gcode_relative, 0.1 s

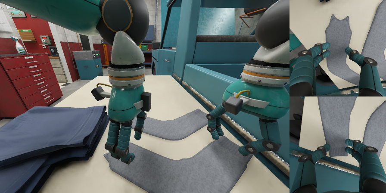R 379 -207 867, 1 1 -100, 86 50 1, 38, tips 0 -28 146, 12 26 146, -12 27 146. L 371 29 867, -1 0 -100, 92 -40 -1, 37, tips 0 28 145, 12 -27 147, -12 -27 146. Base. Head 0 26. Camera 200 0 1070, 90 0 -43, 0 -100 0

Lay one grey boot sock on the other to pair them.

T1 G91 G1 X-0.9 Y-0.8 Z-5.2 A0.0 B0.0 C0.0 S38.1
T2 G91 G1 X0.5 Y-0.1 Z-5.5 A0.0 B0.0 C0.0 S37.9
